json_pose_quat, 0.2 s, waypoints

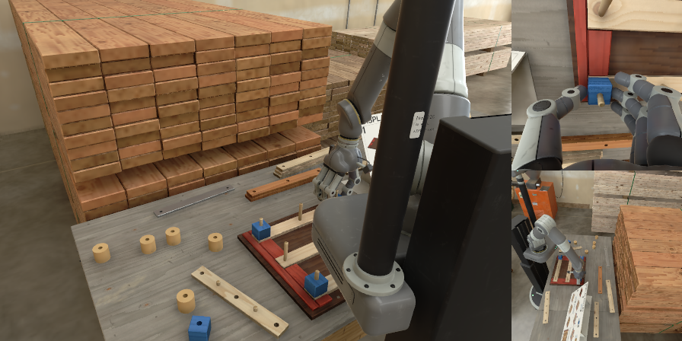R 477 -48 60, -2 8 -100, -30 95 8, 41, tips 0 -29 176, 30 38 176, 0 35 179, -30 39 178. Base. Camera -435 428 701, 85 -20 -48, -23 -97 0
{"arm": {"position": [0.477, -0.048, 0.060], "rotation": [0.005, 0.151, -0.988, -0.039], "gripper": 0.041, "thumb": [0.000, -0.029, 0.176], "index": [0.030, 0.038, 0.176], "middle": [0.000, 0.035, 0.179], "ring": [-0.030, 0.039, 0.178]}, "base": [0.000, 0.000, 0.000]}

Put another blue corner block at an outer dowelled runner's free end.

{"arm": {"position": [0.477, -0.048, 0.061], "gripper": 0.058, "thumb": [0.000, -0.041, 0.176], "index": [0.030, 0.043, 0.178], "middle": [0.000, 0.039, 0.178], "ring": [-0.030, 0.042, 0.177]}}
